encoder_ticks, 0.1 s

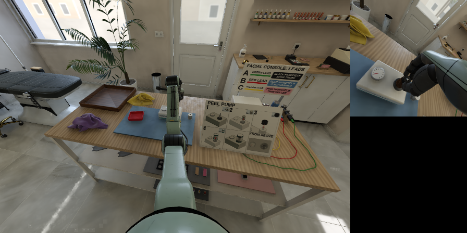R joints -4 57 64 -11 -86 15, 876 32 144, 0 -1 -100, 97 -24 0, 19, tips 20 35 148, 31 73 150, 7 72 150, -14 49 72. Torso joints 553. Camera 114 3 691, 75 3 -66, 4 -100 0
2005,2696,2781,1924,1073,2217,19,20,35,148,31,73,150,7,72,150,-14,49,72,553

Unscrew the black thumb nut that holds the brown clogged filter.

2046,2697,2779,2083,1089,2000,4,21,49,145,30,65,147,7,65,147,-14,50,69,553
